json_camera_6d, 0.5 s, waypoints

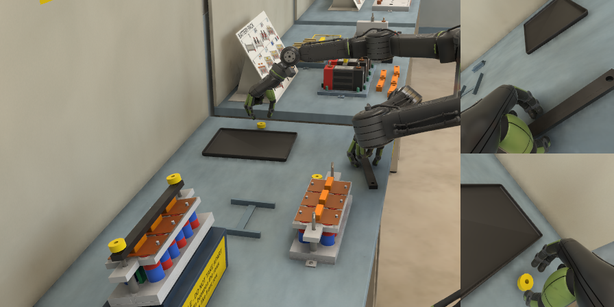R 106 -133 2200, 4 92 40, -99 7 -7, 38, tips 15 20 124, 24 73 125, 7 73 125, -10 40 66, -22 39 60. L 401 24 1900, 4 91 40, 100 -2 -6, 37, tips 15 -21 124, 23 -73 125, 6 -73 125, -10 -40 66, -21 -39 59. Base. Camera 822, -4 -91 -40
{"right": {"position": [0.106, -0.133, 2.200], "rotation": [0.096, 0.393, -0.915, -0.995, 0.071, -0.073], "gripper": 0.038, "thumb": [0.015, 0.020, 0.124], "index": [0.024, 0.073, 0.125], "middle": [0.007, 0.073, 0.125], "ring": [-0.010, 0.040, 0.066], "little": [-0.022, 0.039, 0.060]}, "left": {"position": [0.401, 0.024, 1.900], "rotation": [0.049, -0.403, 0.914, 0.998, -0.020, -0.062], "gripper": 0.037, "thumb": [0.015, -0.021, 0.124], "index": [0.023, -0.073, 0.125], "middle": [0.006, -0.073, 0.125], "ring": [-0.010, -0.040, 0.066], "little": [-0.021, -0.039, 0.059]}, "base": [0.000, 0.000, 0.000]}

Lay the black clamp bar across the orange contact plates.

{"right": {"position": [0.106, -0.133, 2.200], "rotation": [0.095, 0.393, -0.915, -0.995, 0.070, -0.073], "gripper": 0.038, "thumb": [0.015, 0.020, 0.124], "index": [0.023, 0.073, 0.125], "middle": [0.007, 0.073, 0.125], "ring": [-0.010, 0.040, 0.066], "little": [-0.021, 0.039, 0.060]}, "left": {"position": [0.401, 0.028, 1.901], "rotation": [0.048, -0.403, 0.914, 0.998, -0.018, -0.061], "gripper": 0.029, "thumb": [0.015, -0.025, 0.124], "index": [0.023, -0.069, 0.125], "middle": [0.006, -0.067, 0.125], "ring": [-0.010, -0.041, 0.065], "little": [-0.021, -0.039, 0.059]}, "base": [0.000, 0.000, 0.000]}
